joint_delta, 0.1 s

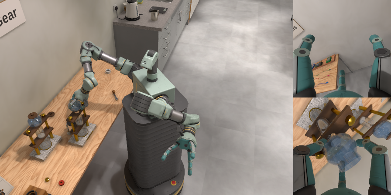R joints 123 36 -117 126 107 -101 148, 504 -218 318, 51 -27 -82, 72 -39 58, 81, tips 0 -51 147, 41 23 146, -41 24 146. L joints 139 18 67 144 1 -138 15, 202 626 544, 69 72 -7, 72 -69 0, 142, tips 0 82 147, 71 -41 147, -71 -41 147. Torso joints 374. Base. Camera 619 1147 1500, -33 -68 -66, -90 44 -1

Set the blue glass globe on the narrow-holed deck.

R500502499503498500500485t500514499i482490496m518490497 B500500500
